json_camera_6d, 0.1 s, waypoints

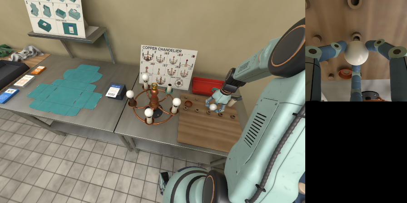R 395 34 723, 0 59 81, -70 58 -42, 38, tips 0 -27 146, 23 13 146, -24 14 147. Base. Head -4 54. Camera 1547, 0 -59 -81
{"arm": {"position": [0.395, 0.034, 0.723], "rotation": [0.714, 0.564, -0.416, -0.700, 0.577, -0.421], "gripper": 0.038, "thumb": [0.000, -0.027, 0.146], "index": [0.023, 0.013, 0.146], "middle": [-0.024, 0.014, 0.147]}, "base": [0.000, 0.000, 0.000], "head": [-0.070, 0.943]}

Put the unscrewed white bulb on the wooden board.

{"arm": {"position": [0.395, 0.038, 0.728], "rotation": [0.719, 0.558, -0.415, -0.695, 0.578, -0.428], "gripper": 0.025, "thumb": [0.000, -0.013, 0.141], "index": [0.004, 0.003, 0.137], "middle": [-0.004, 0.003, 0.137]}, "base": [0.000, 0.000, 0.001], "head": [-0.069, 0.943]}
